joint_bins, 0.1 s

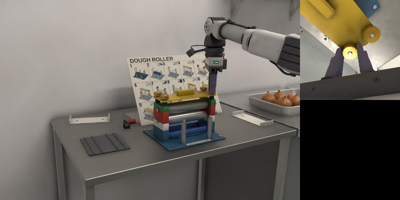R joints -61 94 78 110 -98 -99 111, 701 47 172, 0 0 -100, 33 -94 0, 27. Torso joints 688. Base. Camera 507 1091 400, 38 -89 -25, -92 -39 0

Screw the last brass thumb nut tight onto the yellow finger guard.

128 128 128 128 128 128 128 95 128 128 128 128
